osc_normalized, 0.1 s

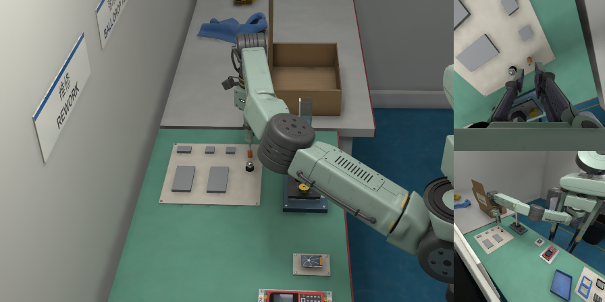R 509 -574 84, 0 0 -100, -69 -73 0, 20. Base. Camera 717 844 1059, -8 -81 -58, -99 13 -4

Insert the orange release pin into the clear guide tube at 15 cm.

[0.000, 0.000, 0.000, 0.000, 0.000, 0.000, 0.66, 0.000, 0.000, 0.000]
